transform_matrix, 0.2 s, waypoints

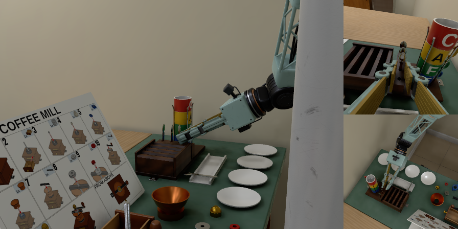R 965 344 83, 24 83 -50, 96 -28 0, 20. Base. Camera -204 278 454, 96 9 -25, 9 -100 -1
matrix: 0.137 0.961 0.240 0.965 0.480 -0.276 0.833 0.344 0.867 0.001 -0.499 0.083; gripper: 0.020
base: 0.000 0.000 0.000

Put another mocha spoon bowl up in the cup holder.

matrix: 0.137 0.961 0.240 0.965 0.480 -0.276 0.833 0.344 0.867 0.000 -0.499 0.083; gripper: 0.023
